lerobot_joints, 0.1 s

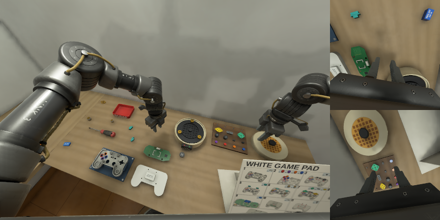R joints 107 64 -124 108 -69 0 63, 461 -490 155, 1 0 -100, -93 37 -1, 50. L joints 98 -1 -127 86 -52 9 -135, 541 24 102, 1 -1 -100, 73 -68 1, 30. Torso joints 806. Base. Camera 153 -24 702, 66 0 -76, -1 -100 -1
{"right_j1.pos": 107.2, "right_j2.pos": 64.3, "right_j3.pos": -124.5, "right_j4.pos": 107.6, "right_j5.pos": -69.4, "right_j6.pos": 0.0, "right_j7.pos": 63.2, "right_grip.pos": 46, "left_j1.pos": 97.6, "left_j2.pos": -1.5, "left_j3.pos": -127.4, "left_j4.pos": 85.9, "left_j5.pos": -51.8, "left_j6.pos": 8.8, "left_j7.pos": -134.9, "left_grip.pos": 27, "t1.pos": 805.7, "forward.pos": 0.0, "left.pos": 0.0, "turn_left.pos": 0.0}

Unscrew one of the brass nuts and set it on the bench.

{"right_j1.pos": 106.5, "right_j2.pos": 61.5, "right_j3.pos": -123.9, "right_j4.pos": 106.6, "right_j5.pos": -69.3, "right_j6.pos": 0.8, "right_j7.pos": 63.5, "right_grip.pos": 46, "left_j1.pos": 97.5, "left_j2.pos": -1.9, "left_j3.pos": -127.5, "left_j4.pos": 85.5, "left_j5.pos": -51.9, "left_j6.pos": 9.0, "left_j7.pos": -135.2, "left_grip.pos": 27, "t1.pos": 805.5, "forward.pos": -0.5, "left.pos": 0.0, "turn_left.pos": -1.5}
